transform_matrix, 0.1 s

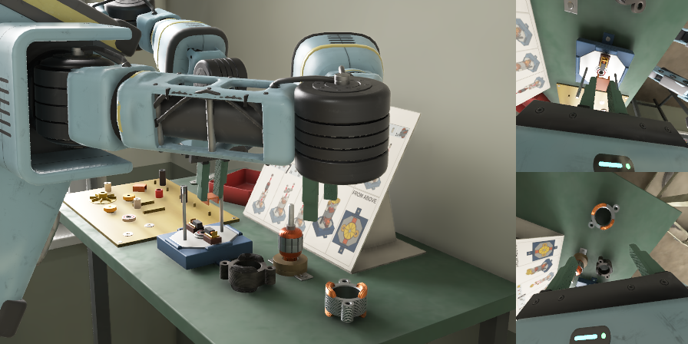R 414 -320 160, 0 0 -100, -87 -50 0, 94. L 393 -61 115, 2 18 -98, -99 11 0, 21. Base. Camera -297 -1055 500, 60 75 -28, 78 -63 0
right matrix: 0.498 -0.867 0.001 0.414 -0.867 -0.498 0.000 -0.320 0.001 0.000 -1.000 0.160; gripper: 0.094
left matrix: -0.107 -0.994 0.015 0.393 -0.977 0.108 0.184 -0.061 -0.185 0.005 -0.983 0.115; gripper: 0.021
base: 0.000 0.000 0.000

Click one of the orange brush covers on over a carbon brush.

right matrix: 0.498 -0.867 0.001 0.414 -0.867 -0.498 0.000 -0.319 0.000 -0.001 -1.000 0.160
left matrix: -0.104 -0.994 0.020 0.392 -0.978 0.106 0.177 -0.070 -0.178 -0.001 -0.984 0.080; gripper: 0.009
